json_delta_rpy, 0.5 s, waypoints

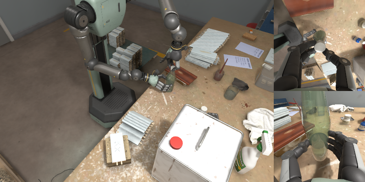R 622 -30 68, 82 49 -27, 51 -86 0, 47, tips 0 -34 144, 23 31 147, 0 30 146, -23 30 146. L 623 -37 218, 0 1 -100, 90 -43 0, 14, tips 0 17 144, 23 -16 146, 0 -15 146, -23 -84 143. Camera 910 -822 938, -37 53 -76, 81 58 1

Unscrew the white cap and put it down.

{"right": {"position": {"x": -0.2, "y": 0.5, "z": -0.1}, "rotation": {"roll": 0.0, "pitch": -0.1, "yaw": 0.0}, "grip": 0.25, "thumb": {"thumb_x": 0.0, "thumb_y": 27.1, "thumb_z": -7.5}, "index": {"index_x": 0.0, "index_y": -18.2, "index_z": -4.8}, "middle": {"middle_x": 0.0, "middle_y": -17.3, "middle_z": -4.6}, "ring": {"ring_x": 0.0, "ring_y": -17.3, "ring_z": -4.6}}, "left": {"position": {"x": 13.4, "y": 0.3, "z": 2.8}, "rotation": {"roll": -0.6, "pitch": -0.4, "yaw": 61.3}, "grip": 0.00, "thumb": {"thumb_x": 0.0, "thumb_y": -28.8, "thumb_z": -16.5}, "index": {"index_x": 0.0, "index_y": 26.1, "index_z": -12.9}, "middle": {"middle_x": 0.0, "middle_y": 23.7, "middle_z": -11.5}, "ring": {"ring_x": 0.0, "ring_y": -4.9, "ring_z": -3.6}}}
